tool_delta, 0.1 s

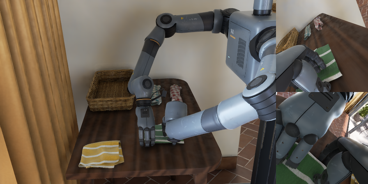R 21 630 963, -1 100 10, 3 10 -99, 32, tips 17 22 124, 26 70 124, 6 71 125, -15 72 121. L 118 628 966, -3 99 11, 4 11 -99, 33, tips 16 -22 124, 26 -71 125, 6 -72 125, -15 -72 121. Base. Camera 648, -2 40 92, 100 4 0

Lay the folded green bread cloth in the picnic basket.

R501499506501500499502t500500500i500503501m500501500r500500500 L501501507501500500501t501500500i500500500m500500500r500501500 B500500500
